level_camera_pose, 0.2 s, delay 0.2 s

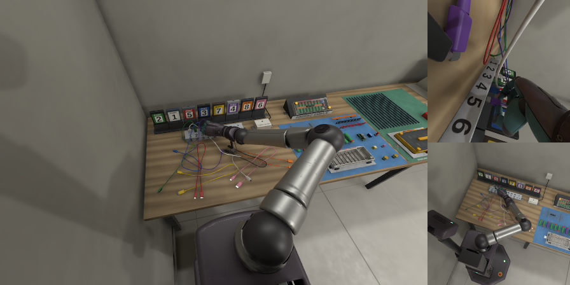R -39 700 662, -34 33 88, -94 -10 -33, 2, tips 16 35 105, 18 58 109, 7 45 62, -10 44 56, -22 42 51. Base. Camera 764, 0 79 61, 100 0 0
R490675416466533588406490467002t500500500i500500500m500500500r500500500l500500500 B500500500

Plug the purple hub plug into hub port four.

R490674416465532588407487467000t504510496i503486492r500500499l501500499
